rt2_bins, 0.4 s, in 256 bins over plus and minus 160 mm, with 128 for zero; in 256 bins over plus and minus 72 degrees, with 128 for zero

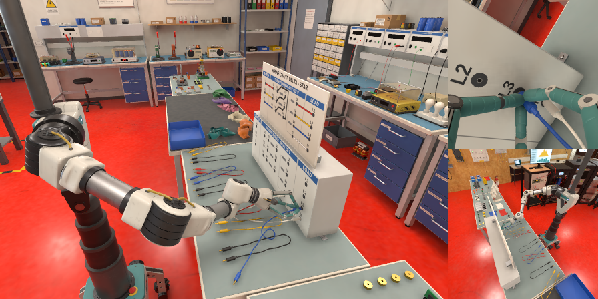R 825 -239 911, 89 -7 -46, -45 3 -89, 4, tips 0 -5 195, 9 1 197, -10 2 197. Base. Camera 327 -927 1619, 24 85 -48, 96 -28 -1

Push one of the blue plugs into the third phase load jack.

0 112 130 124 126 96 129 222 128 129 127 128 128 128 128 127 128 128 128 128
